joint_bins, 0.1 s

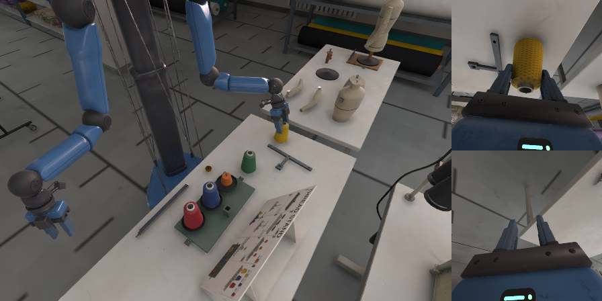R joints 46 14 88 5 -91 -22, 434 -551 134, 19 -8 -98, 40 92 0, 40. L joints 41 -2 98 9 -76 -26, 420 462 86, 36 10 -93, -27 96 0, 57. Torso joints 759. Base. Camera 1010 -264 884, -57 36 -74, 55 84 -1

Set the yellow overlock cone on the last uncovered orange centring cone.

128 128 128 128 128 128 110 128 128 129 128 127 128 119 128 128 128 128
